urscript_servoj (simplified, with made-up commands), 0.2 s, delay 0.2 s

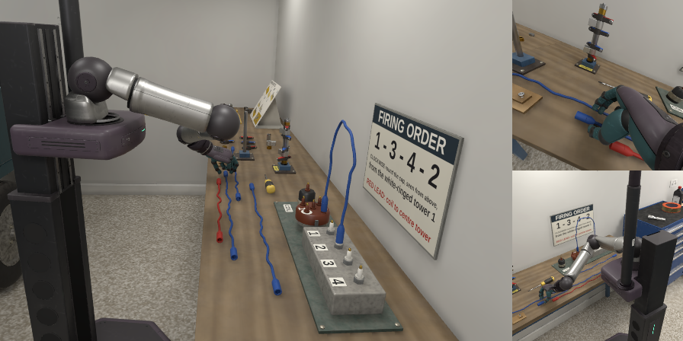R joints -9 107 66 103 15 -78 -50, 357 452 834, 9 37 -92, 98 15 16, 30, tips 15 24 124, 23 69 126, 6 69 125, -10 40 66, -22 39 59. Torso joints 798. Base. Camera 524 -989 1329, -3 95 -32, 100 5 5
servoj([-0.1543, 1.8709, 1.1597, 1.7955, 0.2632, -1.3537, -0.8717])
rq_move(175)
set_thumb([0.015, 0.024, 0.124])
set_index([0.023, 0.069, 0.126])
set_middle([0.006, 0.069, 0.125])
set_ring([-0.010, 0.040, 0.066])
set_little([-0.022, 0.039, 0.059])
set_torso([0.798])
set_base([0.000, 0.000, 0.0000])

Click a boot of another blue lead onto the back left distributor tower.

servoj([-0.1867, 1.8971, 1.1493, 1.7380, 0.2428, -1.3301, -0.8581])
rq_move(216)
set_thumb([0.015, 0.032, 0.124])
set_index([0.023, 0.059, 0.126])
set_middle([0.006, 0.061, 0.125])
set_ring([-0.010, 0.040, 0.065])
set_little([-0.021, 0.039, 0.059])
